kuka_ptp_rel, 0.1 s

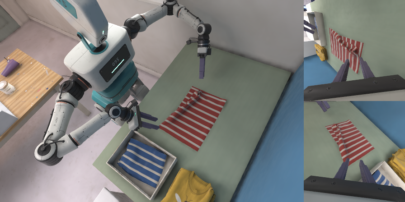R joints 100 59 -108 139 -125 54 44, 422 -109 117, 49 39 -78, 73 -68 12, 41. L joints 53 78 -57 103 113 -58 35, 481 290 104, 30 -59 -75, -25 71 -66, 41. Torso joints 303. Base. Camera 770 -321 1004, -43 30 -85, 80 57 -20

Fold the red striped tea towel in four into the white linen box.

R: PTP_REL {A1 0.19, A2 -2.05, A3 0.76, A4 -1.23, A5 2.94, A6 1.60, A7 2.56}
L: PTP_REL {A1 1.07, A2 -1.08, A3 -0.24, A4 1.04, A5 -2.88, A6 -1.85, A7 1.61}
L: GRIP(38.0)
